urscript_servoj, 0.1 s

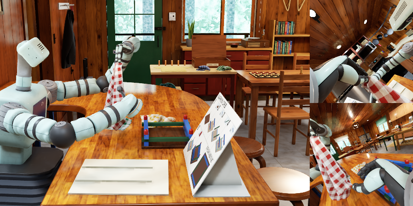R joints 80 57 -53 86 161 -61 34, 532 -40 1196, -58 74 -35, 79 61 0, 24, tips 13 21 104, 17 57 105, 4 58 105. L joints 85 47 -13 79 162 -96 -3, 475 96 1374, -12 -69 -71, 12 70 -70, 0, tips 12 -32 105, 18 -41 105, 4 -39 105. Torso joints 263. Base. Camera 695 -1695 1626, -3 97 -24, 100 3 0
servoj([1.3886, 0.9927, -0.9208, 1.5067, 2.8097, -1.0627, 0.5959]) # right
rq_move(179) # right
set_thumb([0.013, 0.021, 0.104]) # right
set_index([0.017, 0.057, 0.105]) # right
set_middle([0.004, 0.058, 0.105]) # right
servoj([1.4818, 0.8250, -0.2313, 1.3817, 2.8294, -1.6799, -0.0472]) # left
rq_move(255) # left
set_thumb([0.012, -0.032, 0.105]) # left
set_index([0.018, -0.041, 0.105]) # left
set_middle([0.004, -0.039, 0.105]) # left
set_torso([0.263])
set_base([0.000, 0.000, 0.0000])

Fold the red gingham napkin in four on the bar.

servoj([1.3895, 0.9869, -0.9235, 1.5052, 2.8065, -1.0666, 0.5988]) # right
rq_move(178) # right
set_thumb([0.017, -0.062, 0.090]) # left
set_index([0.015, -0.021, 0.094]) # left
set_middle([0.004, -0.030, 0.100]) # left
set_base([0.000, 0.000, -0.0002])
